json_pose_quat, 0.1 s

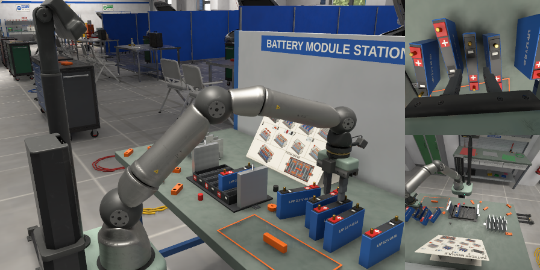R 601 -255 132, 0 0 -100, -4 -100 0, 42. Base. Camera -232 -885 634, 49 81 -31, 85 -52 -2
{"arm": {"position": [0.601, -0.255, 0.132], "rotation": [0.000, -1.000, 0.022, 0.000], "gripper": 0.042}, "base": [0.000, 0.000, 0.000]}

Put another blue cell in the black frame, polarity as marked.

{"arm": {"position": [0.601, -0.255, 0.112]}}
